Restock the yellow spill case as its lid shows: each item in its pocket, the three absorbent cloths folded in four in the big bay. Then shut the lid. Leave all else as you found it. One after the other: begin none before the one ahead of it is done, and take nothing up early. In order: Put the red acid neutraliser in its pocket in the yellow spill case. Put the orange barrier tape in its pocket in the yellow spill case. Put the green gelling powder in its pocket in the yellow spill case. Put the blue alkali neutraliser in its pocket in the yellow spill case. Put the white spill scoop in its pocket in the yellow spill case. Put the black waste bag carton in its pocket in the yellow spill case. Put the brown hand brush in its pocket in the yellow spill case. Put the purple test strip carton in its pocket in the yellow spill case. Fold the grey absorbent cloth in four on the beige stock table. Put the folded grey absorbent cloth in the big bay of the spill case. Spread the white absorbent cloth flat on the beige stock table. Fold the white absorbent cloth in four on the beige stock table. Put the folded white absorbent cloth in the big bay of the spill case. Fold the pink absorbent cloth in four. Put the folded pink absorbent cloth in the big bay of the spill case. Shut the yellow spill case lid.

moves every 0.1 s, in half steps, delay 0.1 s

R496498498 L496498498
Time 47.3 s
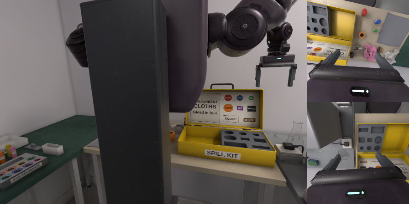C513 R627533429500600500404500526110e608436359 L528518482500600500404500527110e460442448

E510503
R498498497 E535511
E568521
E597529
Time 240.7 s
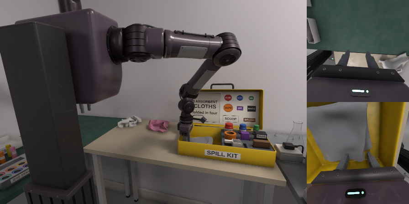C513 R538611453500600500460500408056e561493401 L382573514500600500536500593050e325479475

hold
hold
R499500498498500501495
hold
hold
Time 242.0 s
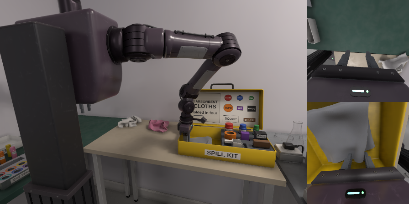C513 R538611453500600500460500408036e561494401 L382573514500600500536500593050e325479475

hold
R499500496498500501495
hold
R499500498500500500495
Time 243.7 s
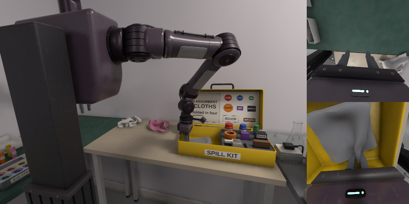C513 R537611453500600500460500408013e561494401 L382573514500600500536500593050e325479475

R499498496
R499494496
R501490497
R501486497
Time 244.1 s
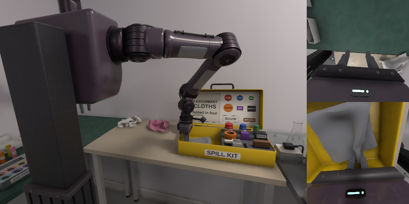C513 R537611453500600500460500408013e561493401 L382573514500600500536500593050e325479475

R499484498
R499482498
R499484498
R498488501
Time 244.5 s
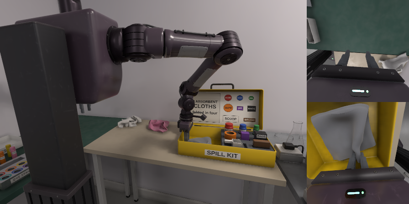C513 R538607453500600500460500408012e561492399 L382573514500600500536500593050e325479475

hold
hold
hold
R500498496
R501498493500498500500
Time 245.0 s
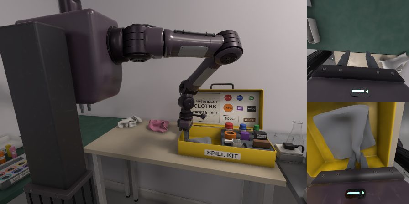C513 R537606453500600500460500408012e562492398 L382573514500600500536500593050e325479475

R502498488500496500500
R504498483500494500500
R505498481500492500500
R505498481501490502500
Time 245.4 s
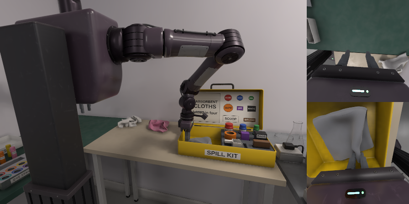C513 R538606451500600500463500407012e562492396 L382573514500600500536500593050e325479475

R505498481500490500500
R506504483500494500500
R505508485500496500500
R501508491
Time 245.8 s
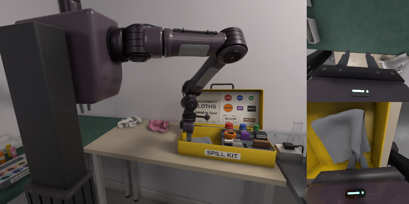C513 R540607447500600500469500405013e562491392 L382573514500600500536500593050e325479475

R500508496500498500500
hold
hold
hold
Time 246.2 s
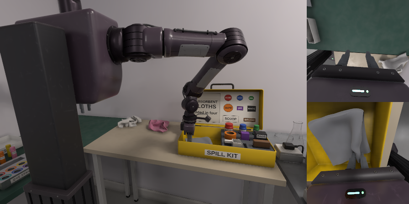C513 R540608446500600500470500405013e562492392 L382573514500600500536500593050e325479475

hold
R499496498500504500500
R501494497500510500500
R503492497502514499500
R505492496502516499500
R505492496500518500500
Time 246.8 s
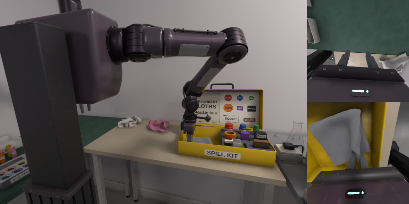C513 R541607446500600500464500407012e562491391 L382573514500600500536500593050e325479475

R505494496500518500500
R506500498499518498500
R505506496500518500500
R505506496500514500500
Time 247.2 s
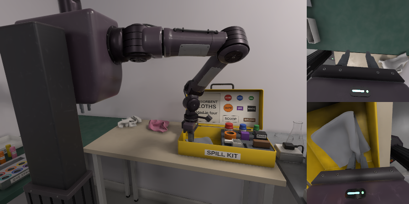C513 R542607446500600500451500413012e562491390 L382573514500600500536500593050e325479475

R505504496500508500500
R501500497502504499505
hold
hold
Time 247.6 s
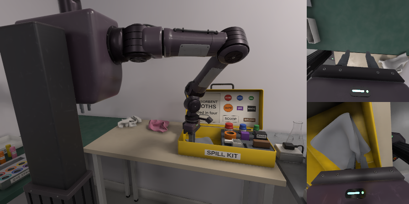C513 R543608445500600500445500417012e562491389 L382573514500600500536500593050e325479475

hold
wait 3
R499500496500500500528
R498498494
R496498495
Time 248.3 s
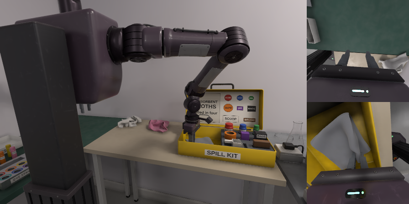C513 R543608445500600501445501417012e562491389 L382573514500600500536500593050e325479475

R495498493
R494498491
R495496493
R496496495
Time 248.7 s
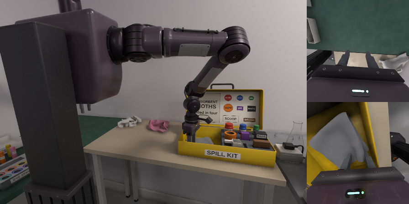C513 R542608444500600501445501417040e562491388 L382573514500600500536500593050e325479475

R496498495
hold
hold
hold
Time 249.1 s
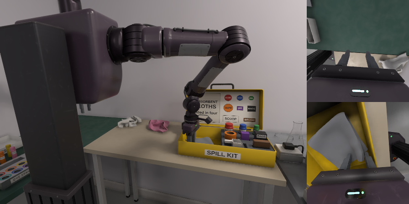C513 R541607443500600501445501417040e562491388 L382573514500600500536500593050e325479475

R499486496
R497470493
R493458494500498500500
R489452500500496500500
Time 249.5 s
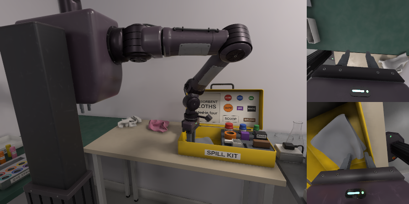C513 R541603442500600501445501417040e562490385 L382573514500600500536500593050e325479475

R485452510500494500500
R482454520500492500500
R483456522497490499500
R484456524497490499500
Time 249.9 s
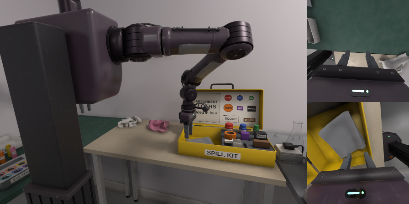C513 R538593446500600501449501414040e561489383 L382573514500600500536500593050e325479475

R482458520500490500500
R483462516500492500500e504490522
R488470513500494500500e503488523
R493478509500494500500
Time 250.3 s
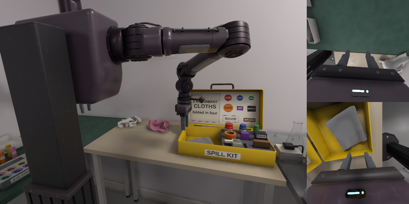C513 R534584450501600500455500410040e562487387 L382573514500600500536500593050e325479475

R495490504
R498496501
hold
hold
L512504502503506503494
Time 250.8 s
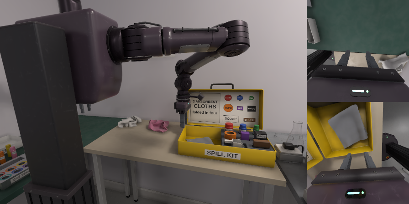C513 R534582451500600500457500410040e562486389 L382573514500600500536500593050e325479475

L525512509504516505500
L536518516507524506500
L544520519509528507500
L549522519509530507500
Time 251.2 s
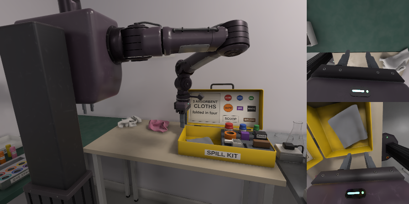C513 R534582451500600500457500410040e562486389 L387576516497600504546498589046e331479479

L548522518509532507500
L546520518509532507500
L546520518509530507500
L546522518509530507500
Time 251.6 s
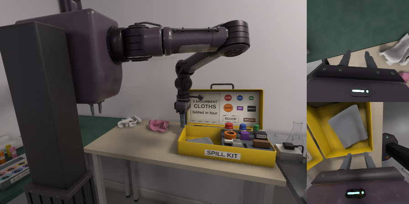C513 R534582451500600500457500410040e562486388 L398581521493599511566496575044e342479487

L547522520510530509500
L547522520510530509500e565502523
L549520519509530507500
L547518520509530507500
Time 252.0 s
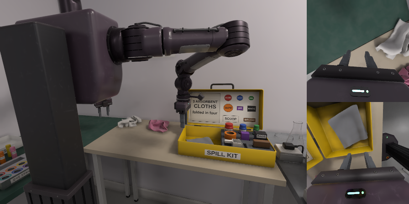C513 R534582451500600500457500410040e562487388 L409586526490597520582497557044e355481493

L546520518509530507500
L543520517509528505500
L539516517509526505500
L529512512506520504500
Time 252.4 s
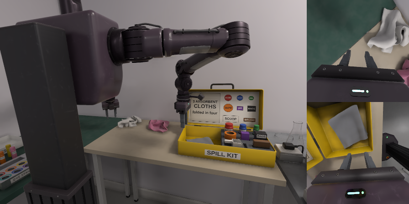C513 R534582451500600500457500410040e562487388 L420591531490595529593498537044e367483496

L521508509503514503500
L510504504503508501500
hold
hold
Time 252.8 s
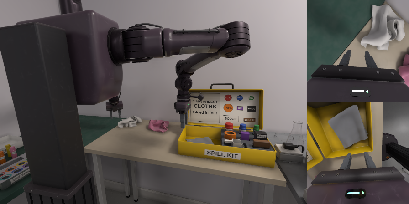C513 R534582451500600500457500410040e562487388 L426593533491594533597500525044e373484497

hold
hold
hold
L499504503496506500492
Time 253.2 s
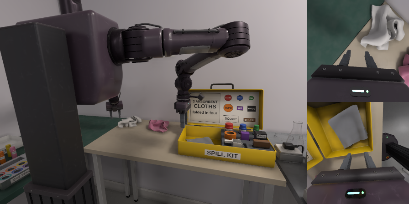C513 R534582451500600500457500410040e562487388 L426593533491594533597500525044e372484497

L500508506491514499500
L502510510487522501500
Re500498506 L503512514483526500492e502520499
L505514513480526499500e506524500
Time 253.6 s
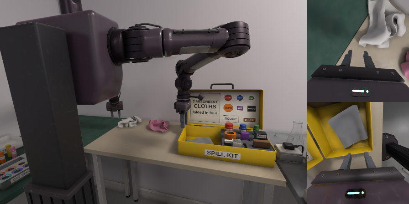C513 R534582451500600500457500410040e562487388 L426595535495596526599502513030e372484497

L503516512483526500496
L505514513483526500500
L503516512483526500500
L503512514482526498500
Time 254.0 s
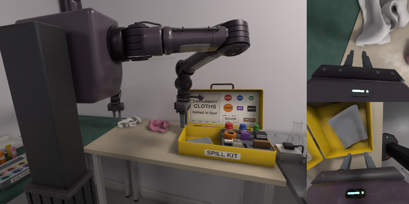C513 R534582451500600500457500410040e562486389 L428599539498599513600503492025e375488497

L503514512482526498500
L501516513487520501500
L502518510492512501500
L502520510497506499500e526532496
